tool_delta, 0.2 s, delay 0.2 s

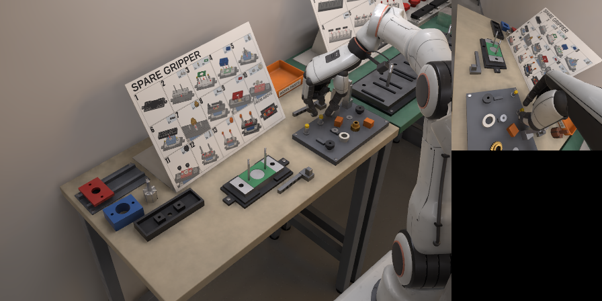R 234 876 1127, -1 100 0, -100 -1 6, 6, tips 21 46 177, 22 86 178, 9 62 106, -14 57 94, -31 55 85. Base. Camera 942, -3 67 74, 100 4 0

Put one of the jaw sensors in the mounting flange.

R500500510501501499500t500500500i500500500m500500500r500500500l500500500 B500500500
